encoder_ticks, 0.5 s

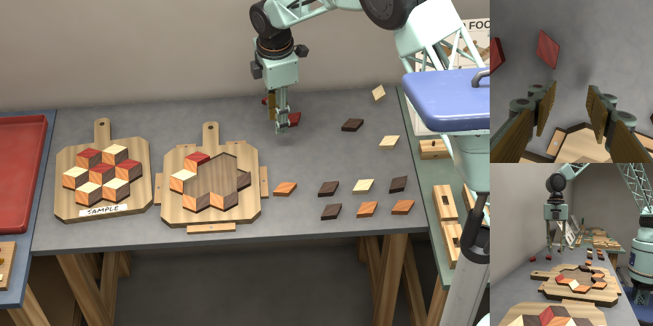R joints -35 42 90 1 48 -71, 722 481 878, -2 0 -100, -97 -26 1, 46. Torso joints 23. Base. Camera -634 521 2285, 65 3 -76, -3 -100 -6
1654,2529,3075,2057,2596,1240,46,23,0,0,2048

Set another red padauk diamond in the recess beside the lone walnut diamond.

1695,2562,3034,2045,2597,1254,46,23,0,0,2048
